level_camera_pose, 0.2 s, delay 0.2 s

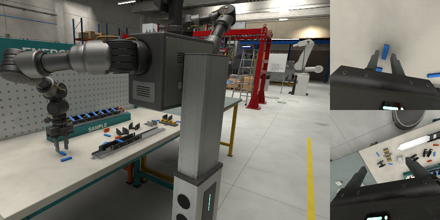R 140 33 1455, 0 100 0, -64 0 -77, 110. L -495 444 959, 0 100 0, 60 -1 80, 33. Base. Camera 476, 1 23 97, 100 -4 0
R535508614500600500436500423110 L376611490500600500560499580033 B500500500

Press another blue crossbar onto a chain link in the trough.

L377615490500600500560499580033
